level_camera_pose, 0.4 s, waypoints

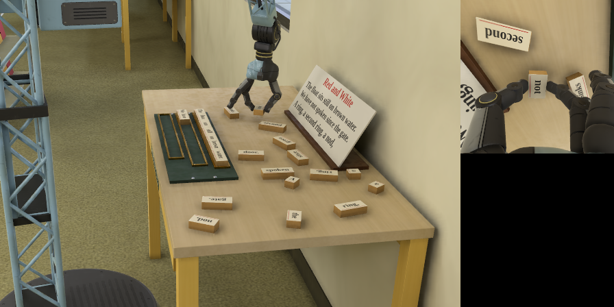R 124 697 2176, -4 100 1, -98 -4 21, 31, tips 0 -28 176, 30 105 172, 0 26 178, -30 104 171. Base. Camera 754, 1 38 93, 100 -2 0
R531674794496600501402496521031t500500500i500500500m500500500r500500500 B500500500

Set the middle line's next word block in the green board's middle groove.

R514672786496600503440495580016t500508498i500493504m500487496r500490505
